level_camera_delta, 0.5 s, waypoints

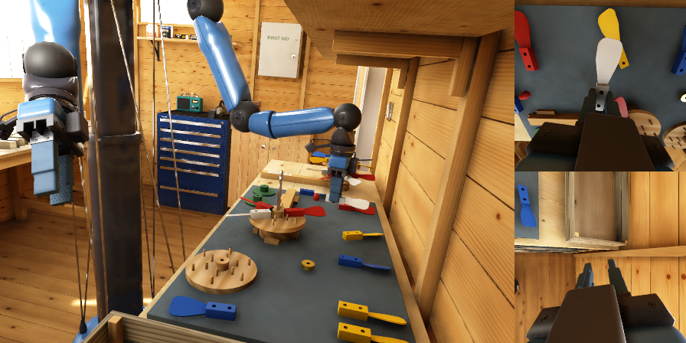R -267 176 444, 31 73 -61, -1 -64 -77, 30. L 247 316 912, 0 100 1, -38 1 -92, 19. Base. Camera 432, 2 27 96, 100 -8 0

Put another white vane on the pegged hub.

R501500500 L388479417500536501481 B500500500
